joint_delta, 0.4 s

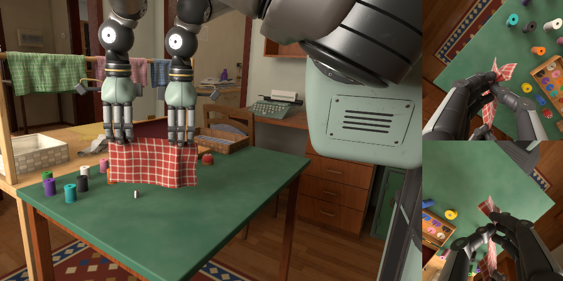R joints 119 17 -111 116 -68 21 66, 435 -40 195, -1 0 -100, -53 85 0, 0, tips 0 -4 143, 23 3 145, 0 12 147, -23 3 144. L joints 115 10 -114 86 -71 25 -73, 562 33 201, 1 -1 -100, 53 -85 1, 0, tips 0 5 143, 23 -3 144, 0 -11 147, -23 -3 144. Torso joints 715. Base. Camera 98 567 389, 37 -89 -27, -92 -39 4

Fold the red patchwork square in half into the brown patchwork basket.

R499502499499501500498501t500505498i500500500m500492497r500500500 L499497499496500501499500t500492496m500510497r500501499 B502498496
